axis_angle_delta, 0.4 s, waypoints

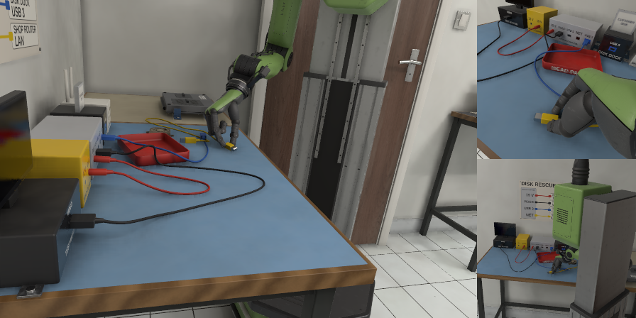R 363 -192 18, 23 37 -90, 80 -60 -5, 5, tips 14 32 125, 16 59 126, 6 44 74, -10 40 66. Base. Camera 1132 177 268, -87 -37 -33, -42 90 10

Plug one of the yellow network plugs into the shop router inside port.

position: -0.3 0.2 -0.3; gripper: 0.1; thumb: 0.1 0.4 -0.1; index: 0.0 0.1 0.0; middle: 0.0 0.0 -0.1; ring: 0.0 0.0 0.0
base: 0.0 0.0 0.0
